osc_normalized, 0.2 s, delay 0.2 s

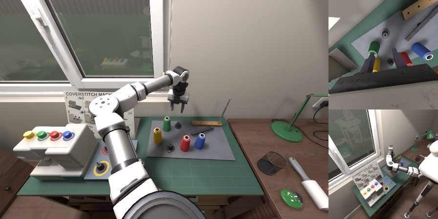R 786 -77 180, -1 0 -100, -33 -94 0, 49. Base. Head 0 42. Camera 254 0 659, 74 0 -67, 0 -100 0

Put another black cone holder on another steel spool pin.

[0.020, -0.027, -0.217, 0.000, -0.006, -0.089, 0.11, 0.000, 0.000, 0.000, 0.000, 0.000]
